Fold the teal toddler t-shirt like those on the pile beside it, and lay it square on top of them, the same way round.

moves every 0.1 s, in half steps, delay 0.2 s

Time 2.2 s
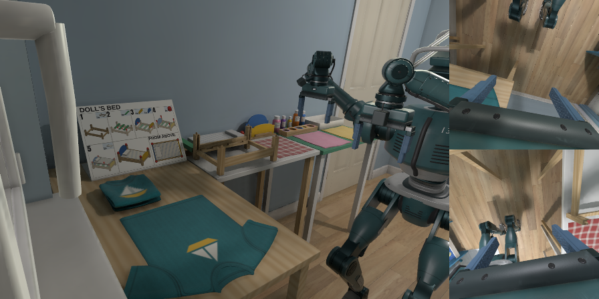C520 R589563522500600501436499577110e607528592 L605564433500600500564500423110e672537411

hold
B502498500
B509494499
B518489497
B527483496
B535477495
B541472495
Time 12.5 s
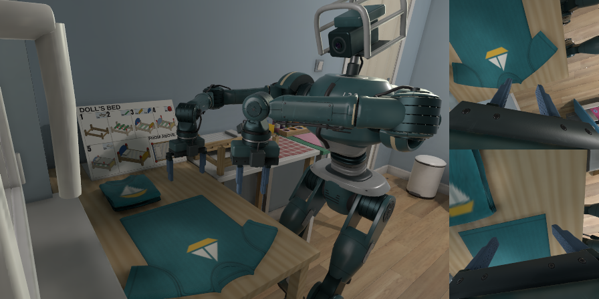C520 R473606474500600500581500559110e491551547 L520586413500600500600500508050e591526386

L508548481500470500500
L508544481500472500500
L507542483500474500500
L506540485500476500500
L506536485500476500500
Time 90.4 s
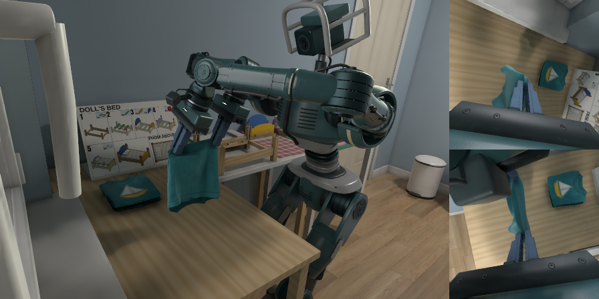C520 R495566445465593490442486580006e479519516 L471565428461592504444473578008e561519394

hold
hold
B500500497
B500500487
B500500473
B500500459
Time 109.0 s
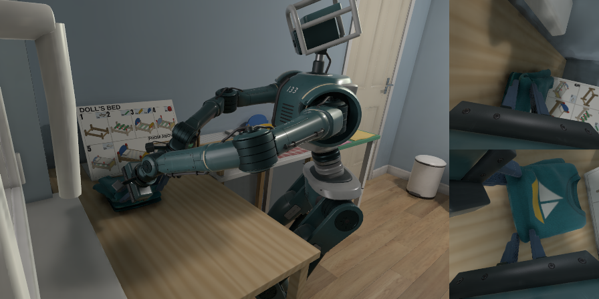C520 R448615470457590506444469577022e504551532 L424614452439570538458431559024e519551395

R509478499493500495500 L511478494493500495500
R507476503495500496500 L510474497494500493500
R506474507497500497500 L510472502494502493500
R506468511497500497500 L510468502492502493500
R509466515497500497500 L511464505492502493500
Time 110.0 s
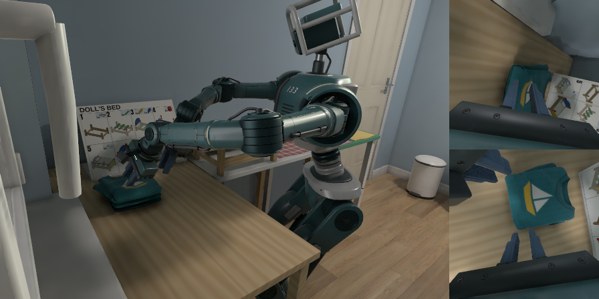C520 R453600473463593498443478579022e500542544 L431599451448581528451445567024e520540393

R514466525e496484537 L511462511490500492500
R513468527497500497500 L511466511492500493500
R513468527496500498500 L510466513494502493500
R510472528494500498500 L508470512494502493500
R510472528 L507470516494500493500
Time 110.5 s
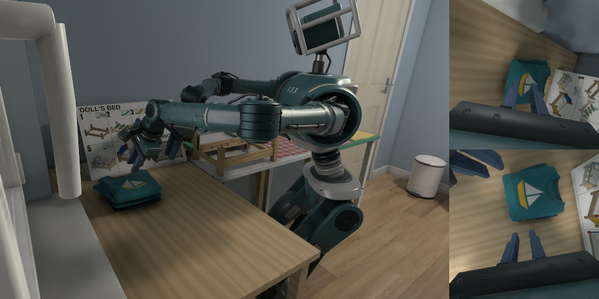C520 R457590480465594495442483580022e498538554 L434589454454586522448454572024e519534396

R509474530496500498500 L504472517494500493500
R509476530496500498500 L504474517496500494500
R509478530496500498500 L502476516495500496500
R508480527 L503476514495500496500e491478518
R508482527498500499500 L502480516495500496500
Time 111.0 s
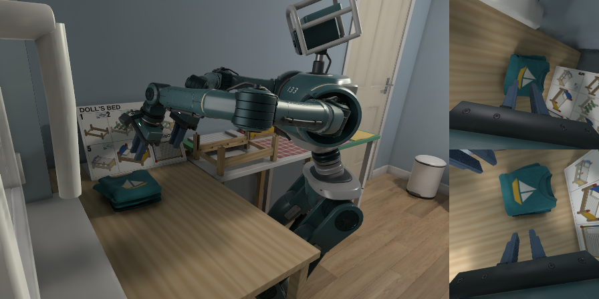C520 R460584487466594491442487580022e498535565 L436582457459590518446461575024e516530400

R506484526496500498500 L500482515495500496500
R507484525 L500484515497502497500
R505486524498500499500 L501484513498502495500
R506486522498500499500 L501486513497500497500
R504488521496500498500 L498486514497500497500
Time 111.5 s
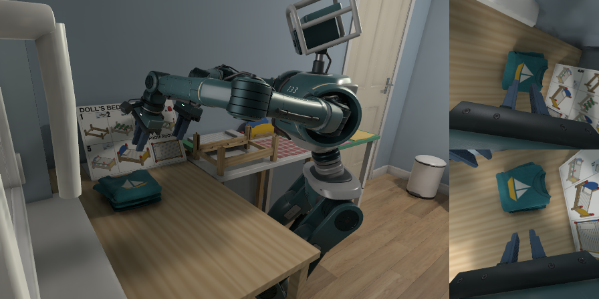C520 R462578495467594488442490581022e499533573 L436576462463592514445466576024e514525404

R503494514
hold
hold
hold
R507496505501500498540 L513496499498500499540
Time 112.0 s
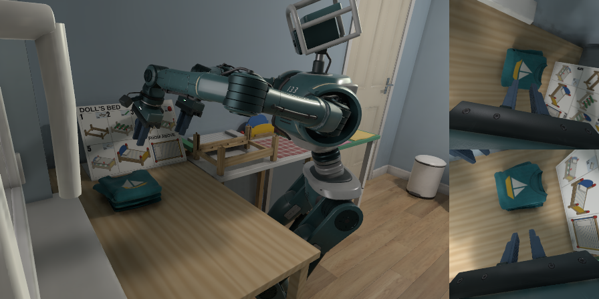C520 R463576499467593486441492581022e500532578 L436573464465593513444469577024e512524407

R514492508501500498540 L526490495497500497540
R518486509501500498540 L534484490497500497540
R520486510501500498540 L538484492497500497540
R521486511502500496540 L541482489495500496540
R523486512502502496540 L546482489496500494534
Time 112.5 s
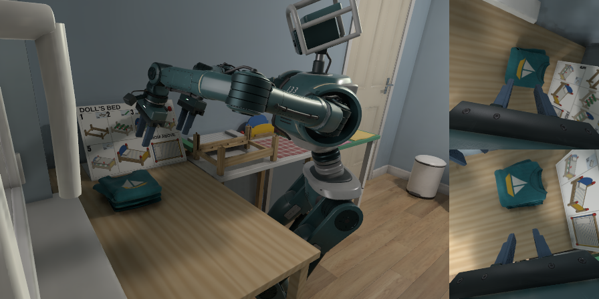C520 R465574500468594487441492581040e500531580 L440572463467594511444471578047e514523405

R524484514500502496532 L550480488496500494500
R527482513500500496500 L552480489496502494500
R527484513 L550478488496502494500
R524484514502500496500 L548480487496500494500
R523486512 L543482490496500494500e521484487
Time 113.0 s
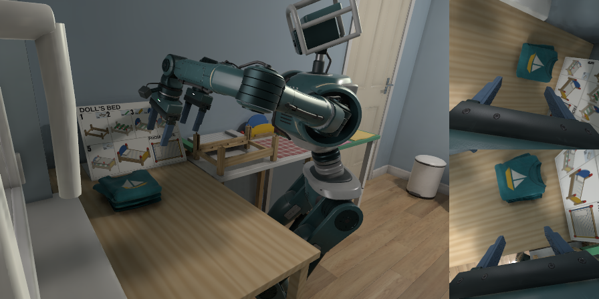C520 R472570504471595487442494581085e502529583 L453567460471595508443476579090e520520400

R520488510502500496500 L538484492496500494500
R518490509 L533486492
R514490508501500498500 L529488492497500497500
R509494504 L519492495
R504498502
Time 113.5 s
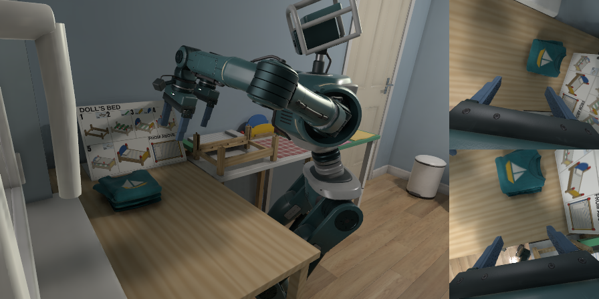C520 R478567507474596488441494581090e503527586 L464562457475597505442481579090e525517396

hold
hold
hold
hold
R500500500
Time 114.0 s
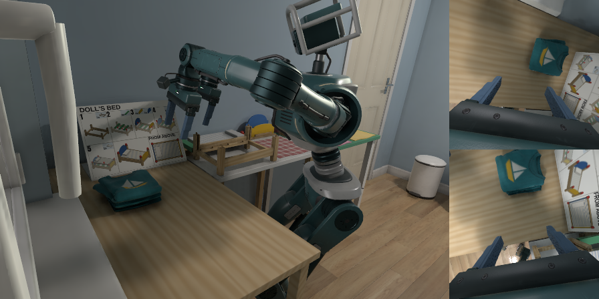C520 R479566507474596488441494581090e503527586 L466561456476597504442482580090e526516395

hold
hold
hold
hold
hold
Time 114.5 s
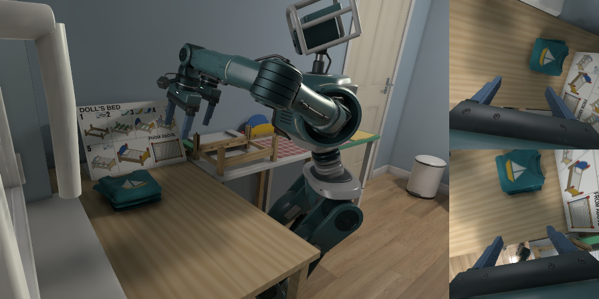C520 R479566507474596488441494581090e503527586 L466561456476597504442482580090e526516395

done
